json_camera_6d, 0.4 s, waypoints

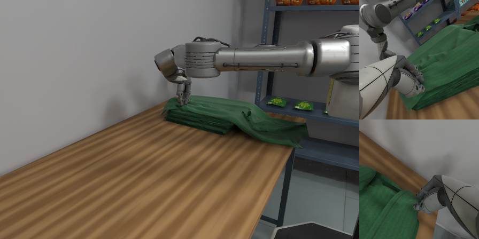R 38 -145 1473, 21 95 24, -83 4 56, 0, tips 17 43 135, 25 59 136, 6 58 136, -11 52 131. L 15 -78 1253, 2 92 39, -49 35 -80, 6, tips 17 -39 135, 25 -61 135, 6 -61 135, -11 -62 132. Base. Camera 475, 0 -93 -36
{"right": {"position": [0.038, -0.145, 1.473], "rotation": [-0.520, 0.311, -0.796, -0.829, 0.043, 0.558], "gripper": 0.000, "thumb": [0.017, 0.043, 0.135], "index": [0.025, 0.059, 0.136], "middle": [0.006, 0.058, 0.136], "ring": [-0.011, 0.052, 0.131]}, "left": {"position": [0.015, -0.078, 1.253], "rotation": [0.873, 0.170, -0.457, -0.487, 0.347, -0.802], "gripper": 0.006, "thumb": [0.017, -0.039, 0.135], "index": [0.025, -0.061, 0.135], "middle": [0.006, -0.061, 0.135], "ring": [-0.011, -0.062, 0.132]}, "base": [0.000, 0.000, 0.000]}

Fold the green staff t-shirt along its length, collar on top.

{"right": {"position": [0.038, -0.145, 1.473], "rotation": [-0.520, 0.313, -0.795, -0.828, 0.042, 0.559], "gripper": 0.000, "thumb": [0.018, 0.055, 0.132], "index": [0.024, 0.054, 0.134], "middle": [0.006, 0.055, 0.134], "ring": [-0.011, 0.052, 0.131]}, "left": {"position": [0.013, -0.054, 1.257], "rotation": [0.874, 0.173, -0.454, -0.485, 0.344, -0.804], "gripper": 0.006, "thumb": [0.017, -0.039, 0.135], "index": [0.024, -0.061, 0.136], "middle": [0.007, -0.062, 0.136], "ring": [-0.011, -0.062, 0.131]}, "base": [0.000, 0.000, 0.000]}
